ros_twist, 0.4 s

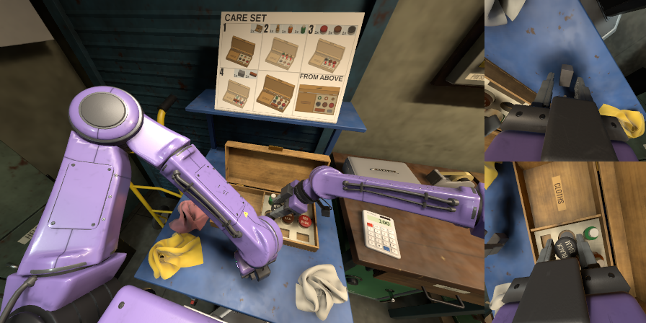R 450 -12 900, 0 50 -86, 100 0 0, 44. L 259 26 869, 0 0 -100, -63 77 0, 42. Base. Camera 130 23 1412, 69 20 -69, 27 -96 0

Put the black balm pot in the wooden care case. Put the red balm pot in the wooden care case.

right_twist: {linear: {x: -0.002, y: 0.011, z: -0.006}, angular: {x: 0.00, y: 0.00, z: 0.00}}
right_gripper: {position: 0.037}
left_twist: {linear: {x: 0.000, y: 0.000, z: 0.000}, angular: {x: 0.00, y: 0.00, z: 0.00}}
left_gripper: {position: 0.042}
cmd_vel: {linear: {x: 0.000, y: 0.000}, angular: {z: 0.000}}
